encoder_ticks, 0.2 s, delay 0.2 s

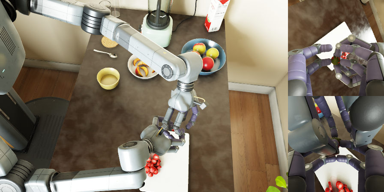R joints 28 29 -14 83 -109 63 -136, 779 -130 126, 53 64 -56, 77 -64 0, 19, tips 22 -21 156, 22 17 156, -22 9 154, -22 -9 153. L joints 76 2 -62 52 82 -78 98, 801 -138 159, 5 -52 -86, -59 -71 39, 18, tips 22 19 154, 22 -18 154, -22 -22 155, -22 21 155. Torso joints 548. Camera 688 -554 1068, -4 51 -86, 99 12 2
2370,2377,1892,2995,808,2767,504,19,22,-21,156,22,17,156,-22,9,154,-22,-9,153,2912,2073,1346,2638,2977,1159,3160,18,22,19,154,22,-18,154,-22,-22,155,-22,21,155,548

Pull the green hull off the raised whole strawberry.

2369,2377,1892,2996,808,2766,504,4,22,-17,155,22,9,153,-22,9,154,-22,-8,153,2915,2073,1348,2637,2978,1156,3160,18,22,19,154,22,-18,154,-22,-17,154,-22,17,154,548
